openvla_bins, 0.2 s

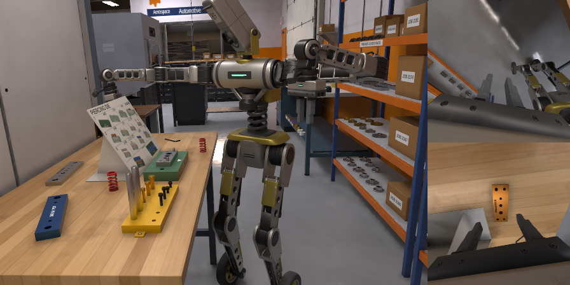R -477 -125 1626, 19 95 25, -5 -25 97, 74. L 286 -73 1022, 5 97 25, -54 -19 82, 28. Base. Camera 1283, -4 -97 -25

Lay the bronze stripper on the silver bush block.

136 161 141 129 149 123 173 128 128 128 128 128 128 64 128 128 128
